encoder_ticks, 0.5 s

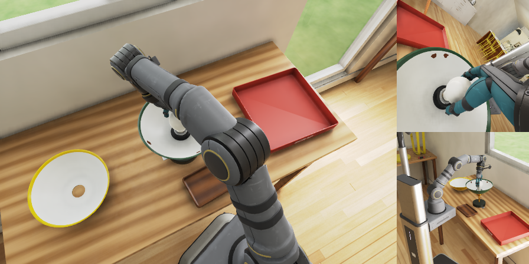R joints 18 39 17 67 -25 110 157, 457 -112 204, 0 0 -100, -94 -34 0, 68, tips 13 -1 105, 20 79 106, 5 79 106. Torso joints 534. Base. Camera 180 107 797, 32 -34 -88, -71 -70 1
2254,2493,2244,2808,1767,3300,3840,68,13,-1,105,20,79,106,5,79,106,534,0,0,2048

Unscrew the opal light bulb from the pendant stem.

2249,2420,2268,2927,1670,3203,3674,38,13,4,105,20,75,106,6,72,105,534,0,0,2048
